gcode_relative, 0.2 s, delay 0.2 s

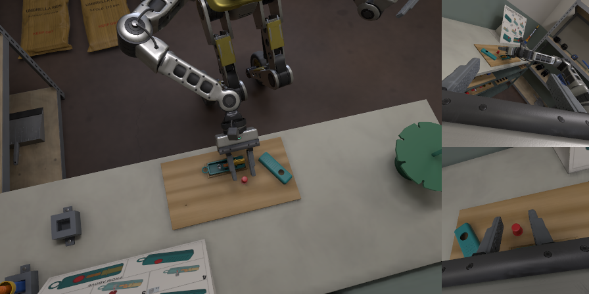R 622 -319 64, 84 -12 -53, -14 -99 0, 42. L 376 174 291, 43 -89 -13, -81 -45 39, 110. Camera 788 -470 869, -31 14 -94, 38 92 2

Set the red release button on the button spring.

T1 G91 G1 X0.4 Y0.3 Z-0.1
